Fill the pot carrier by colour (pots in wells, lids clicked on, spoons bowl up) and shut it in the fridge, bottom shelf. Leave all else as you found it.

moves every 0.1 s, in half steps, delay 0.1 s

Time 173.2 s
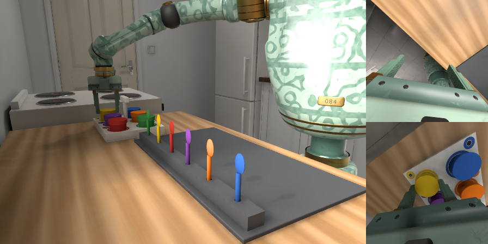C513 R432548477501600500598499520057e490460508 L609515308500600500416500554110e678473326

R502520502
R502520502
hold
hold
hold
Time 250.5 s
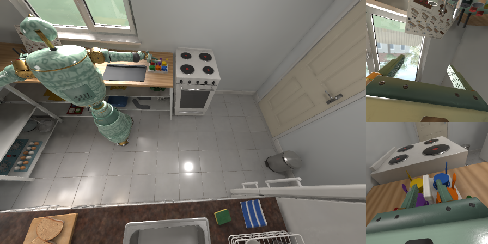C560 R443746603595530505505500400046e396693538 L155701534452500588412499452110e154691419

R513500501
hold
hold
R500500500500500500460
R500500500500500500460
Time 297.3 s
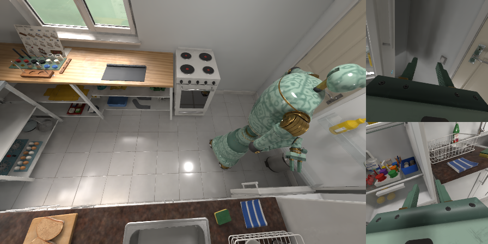C560 R709714282478531407403500523042e648718332 L827732474555499417583501555048e780668491

B463493421
B462494419
B462494419
B463493420
B465493424
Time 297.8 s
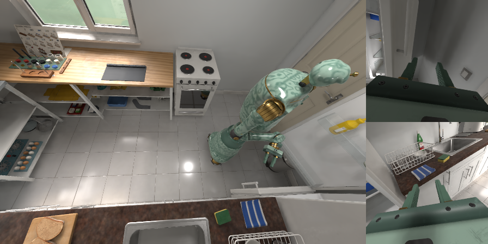C560 R661714296452531418414500551042e617718362 L831732444528499404596501528048e790668474

B467494429
B470494435
B472494440
B476495447
B480496456
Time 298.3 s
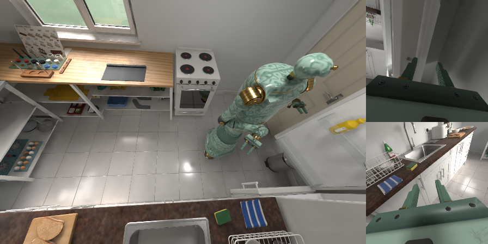C560 R625714318433531433429500571042e600718391 L827732419503499400600501503048e795668459

B484496464
B488497475
B492498485
hold
R501500498
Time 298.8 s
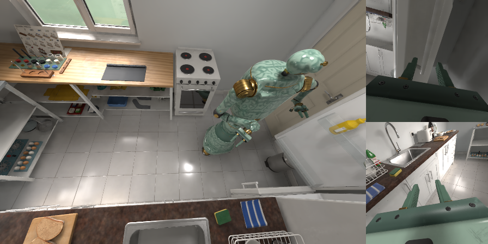C560 R613714329426531440437500577042e596718402 L823732410493499400600501493048e795668453

hold
hold
hold
L500498500500500500497
L499500490
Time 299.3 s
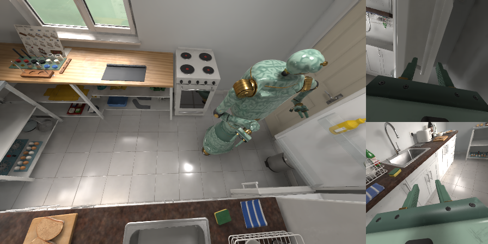C560 R613714329426531440437500577042e596718402 L823732410493499400600501493046e795668453

L498500476
L497498455501500498500
L497498441
L496498437502500499500
L495498443
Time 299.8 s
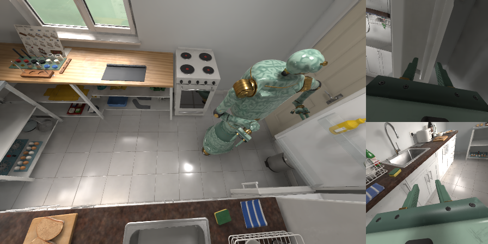C560 R613714329426531440437500577042e596718402 L823732399493499400600500493045e799665449

L496498453
L497500466
L497500474
L497500482
L499498490
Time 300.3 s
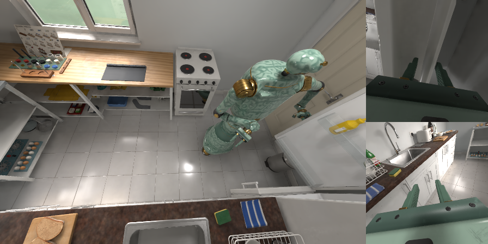C560 R613714329426531440437500577042e596718402 L822732389493500400600500493045e800664446

hold
hold
L498500501500500500460
L498500501500500500460
L500500500500500500470
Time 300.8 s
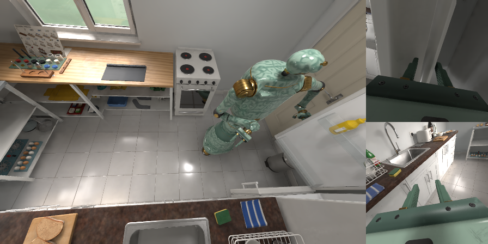C560 R613714329426531440437500577042e596718402 L822732387493500400600500493021e800664445

hold
hold
hold
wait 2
L492500500
L478500495500498500500
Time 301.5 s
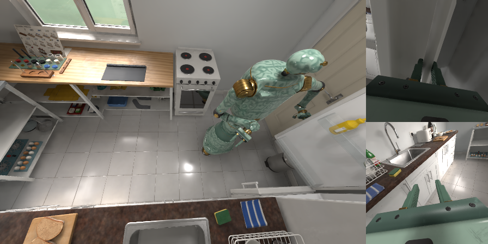C560 R613714329426531440437500577042e596718402 L822732387493500400600500493022e800664445

L454500489500498500500
L427500482500496500500
L415502477502496499500
L424502479502498499500
L437502481502500499500
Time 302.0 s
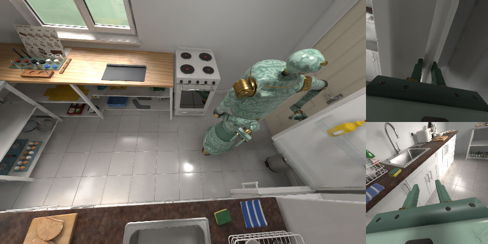C560 R613714329426531440437500577042e596718402 L806732383499500400600500499022e802659444

L441502480500498500500
L441502478500498500500
L440502477501498502500
L441500474501496502500
L444500476501496502500
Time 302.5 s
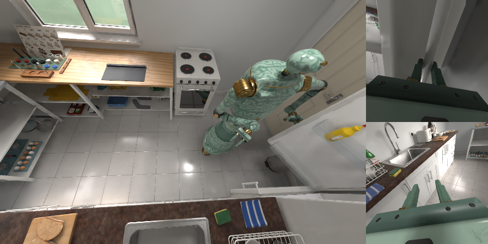C560 R613714329426531440437500577042e596718402 L791731376503499400600500503022e801662445

L445500473501496502500
L442500470499496502500
L444500467499498502500
L446500469501498502500
L448500468501498502500
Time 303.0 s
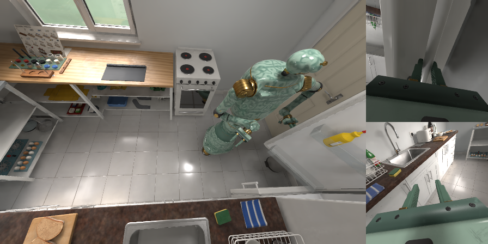C560 R613714329426531440437500577042e596718402 L777731368510499400600500510022e798669447

L445498463501500502500
L444498461499500502500
L449498464499500502500
L451498463499500502500
L449498457500500500500
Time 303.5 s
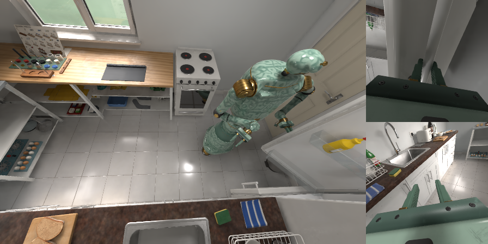C560 R613714329426531440437500577042e596718402 L765731359514500401599500514022e793678448

L448498454500500500500
L453498456500498500500
L458498457500498500500
L454498450500498500500
L453496448500498500500
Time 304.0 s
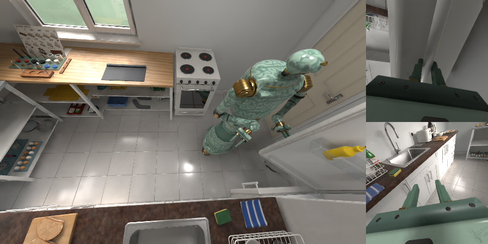C560 R613714329426531440437500577042e596718402 L752731346519500402598500519022e783694444

L458496451
L462496452500500500500
L461498446499496498500
L462496444499496498500
L467496447500498500500
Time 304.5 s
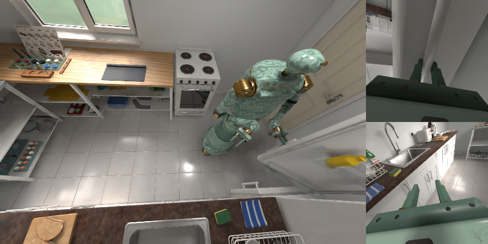C560 R613714329426531440437500577042e596718402 L740731332524501403597500524022e771706435

L469498446499498498500
L468498442499496498500
L470498440499496498500
L475500443500498500500
L476500442500496500500
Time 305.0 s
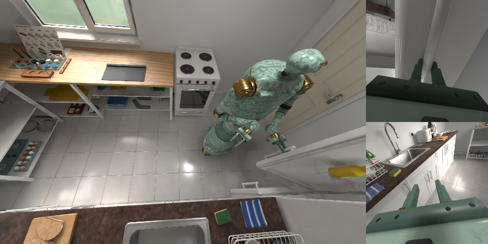C560 R613714329426531440437500577042e596718402 L731731317528501404596500528022e759713424

L478500440
L479500437500496500500
L484500438502496499500
L486502438502496499500
L487502435499496498500
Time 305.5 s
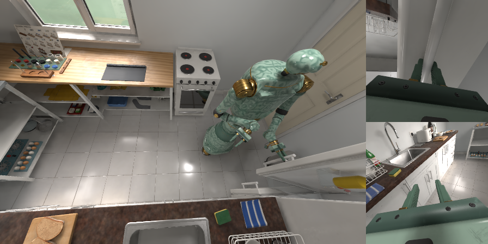C560 R613714329426531440437500577042e596718402 L725731303532501405595500532022e749716412

L490502432499496498500
L492502432502498499500
L495502433502498499500
L500502436502496499500
L501504440502496499500
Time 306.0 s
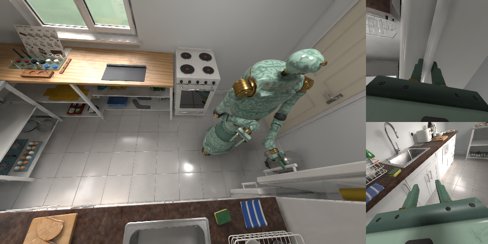C560 R613714329426531440437500577042e596718402 L719731284537500407593500537022e736714393

L504504445502496499500
L506504453502496499500
L507504465
L507506473502498499500
L508506475
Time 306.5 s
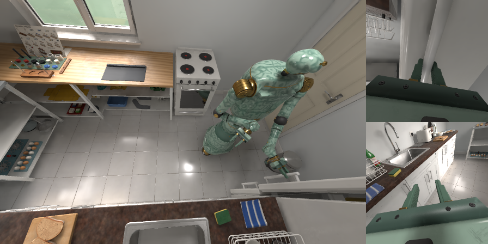C560 R613714329426531440437500577042e596718402 L717731272541500409591500541022e728708381

L508506475
L506506478502498499500
L509506485
L507506496
L508506492502498499500
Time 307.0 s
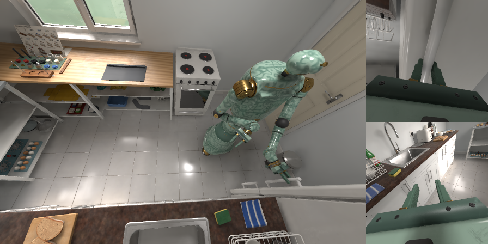C560 R613714329426531440437500577042e596718402 L716731265541500409591500541022e723703374

hold
hold
L501500498500500500500
hold
hold
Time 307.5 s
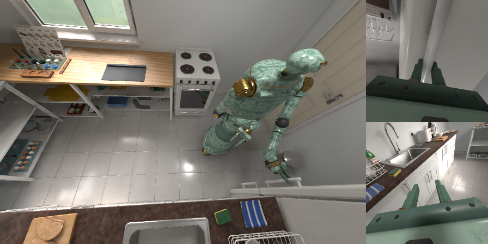C560 R613714329426531440437500577042e596718402 L716731265542500409591500542022e723703374

hold
L500498500
hold
hold
hold
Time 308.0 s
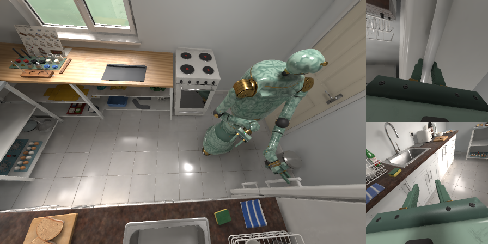C560 R613714329426531440437500577042e596718402 L716731265542500409591500542022e723703374

hold
hold
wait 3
L498500501500500500526
hold
hold
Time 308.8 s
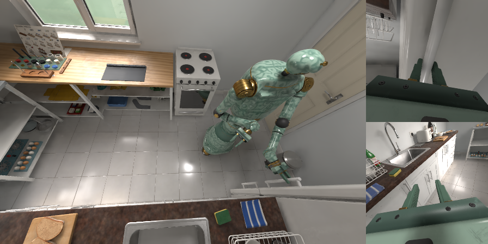C560 R613714329426531440437500577042e596718402 L715731264541500409591500541048e723703374

L502500501
L503502505
L501506510502498499500
L494508524
L480504549
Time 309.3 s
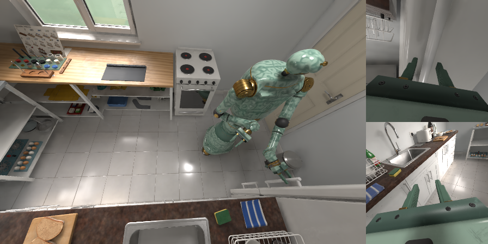C560 R613714329426531440437500577042e596718402 L715732266542500409591500542048e723705376

L472502567
L469500572
L471498562
L480500542
L490500523
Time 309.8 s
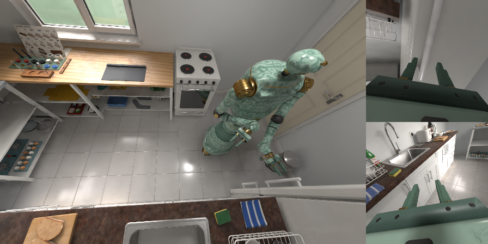C560 R613714329426531440437500577042e596718402 L708732282542501409591500542048e724713391

L496498509
hold
hold
hold
hold
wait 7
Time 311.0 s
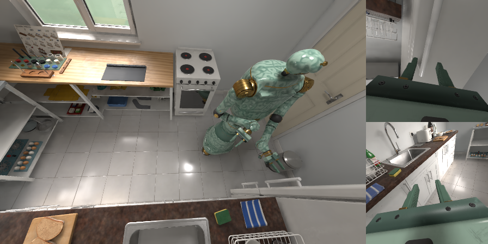C560 R613714329426531440437500577042e596718402 L707732284543500410590500543048e724713391

hold
hold
hold
hold
hold
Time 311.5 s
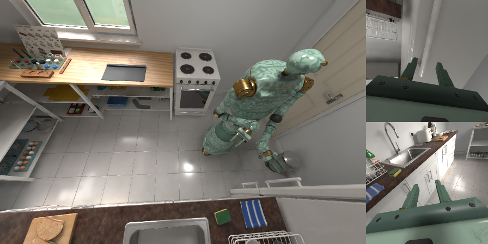C560 R613714329426531440437500577042e596718402 L707732284543500410590500543048e724713392

done
